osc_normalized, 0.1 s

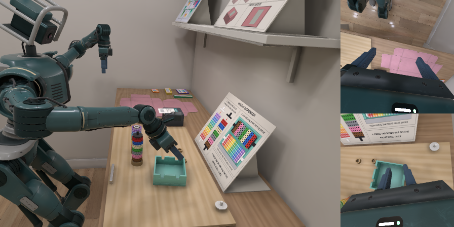R 592 -349 135, 61 15 -77, 23 -97 -1, 32. L 288 331 293, 0 0 -100, 0 100 0, 110. Base. Camera 414 -1104 581, 17 92 -36, 99 -16 7

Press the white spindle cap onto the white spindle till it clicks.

[0.120, -0.132, -0.055, 0.002, -0.021, -0.143, 0.41, 0.000, 0.000, 0.000, 0.000, 0.000, 0.000, -1.00, 0.000, 0.000, 0.000]
